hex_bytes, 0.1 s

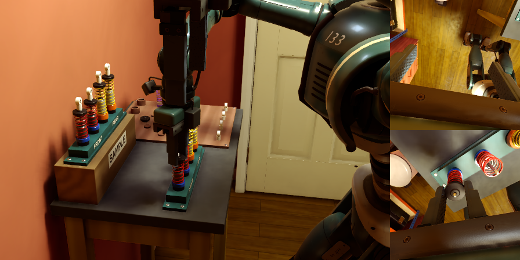R -30 447 812, 0 100 0, 49 0 87, 28. L -6 158 479, 0 100 0, 19 0 98, 110. Base. Camera 547, 1 43 90, 100 -1 0

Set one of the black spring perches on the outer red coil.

8078028077F88168009D5800800800800800800000800800800
